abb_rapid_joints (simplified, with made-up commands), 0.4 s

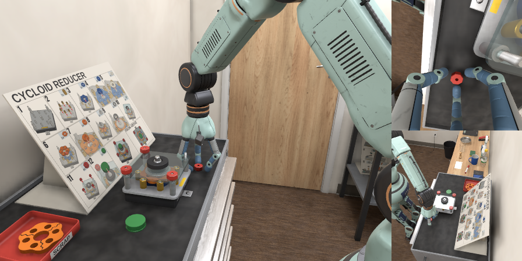R joints 36 29 101 4 46 -25, 395 -297 976, -1 0 -100, 97 -25 -1, 38, tips 0 -27 147, 23 13 146, -24 14 146. Torso joints 304. Base. Camera 222 431 1380, 22 -90 -37, -97 -24 0
MoveAbsJ [36.4,28.7,101.4,4.4,46.0,-25.0], v10, fine, tool0;
g_MoveTo 38.2;
Set_thumb [0.0,-27.5,146.8];
Set_index [23.0,13.1,146.2];
Set_middle [-23.7,13.7,146.5];
Set_torso [303.7];
Set_base [0.0,0.0,0.0];

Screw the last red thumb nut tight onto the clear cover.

MoveAbsJ [36.4,28.7,101.5,4.4,45.9,-25.0], v10, fine, tool0;
g_MoveTo 24.1;
Set_thumb [0.0,-21.5,146.8];
Set_index [14.9,9.1,146.2];
Set_middle [-14.7,8.7,146.5];
